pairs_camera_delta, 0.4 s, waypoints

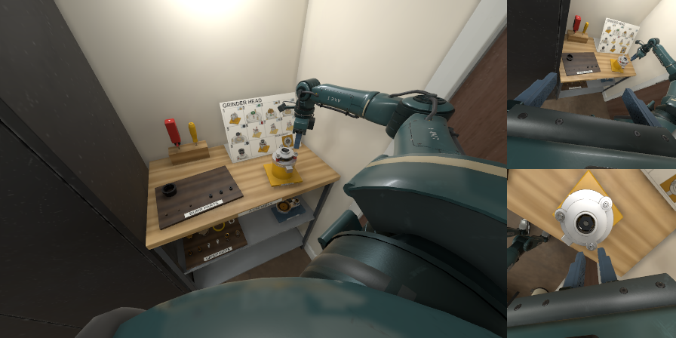R 179 -104 693, 0 74 67, 31 -64 70, 22. L -308 -19 -1, 12 -8 99, 98 -16 -14, 110. Base. Head -38 42. Camera 573, 0 -74 -67

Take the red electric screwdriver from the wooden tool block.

R: position x=+1 y=-7 z=-7 rotation rx=-0.3 ry=+0.7 rz=+0.6 | L: position x=+0 y=+0 z=+0 | base forward=+0 left=+0 turn_left=+0.0 | head pan=+0.4 tilt=-0.1
